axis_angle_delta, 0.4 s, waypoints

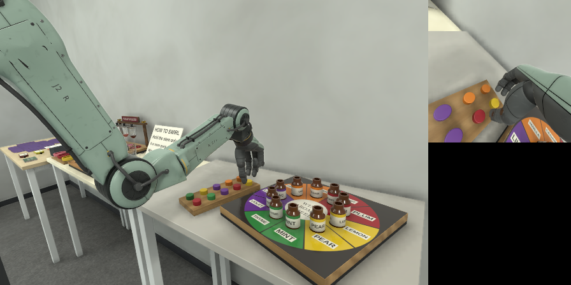R 570 352 55, 0 0 -100, 67 74 0, 47, tips 19 23 148, 31 89 150, 8 89 150, -13 49 80. Base. Camera 307 -401 384, 19 95 -24, 97 -22 -8

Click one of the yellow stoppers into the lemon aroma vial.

position: 0.0 0.0 -1.8; gripper: 3.4; thumb: 0.0 0.7 0.0; index: 0.0 -0.7 0.0; middle: 0.0 -0.9 0.0; ring: 0.0 0.0 0.0
